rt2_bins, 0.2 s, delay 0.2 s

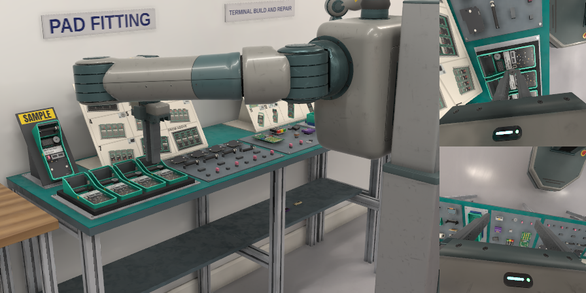R 437 -414 214, 0 0 -100, 0 100 0, 128. L 601 231 73, 0 -1 -100, -100 5 0, 19. Base. Camera -617 1140 572, 69 -66 -30, -70 -72 -1

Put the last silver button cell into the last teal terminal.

0 128 128 128 128 128 128 0 136 164 127 128 128 131 225 128 128 128
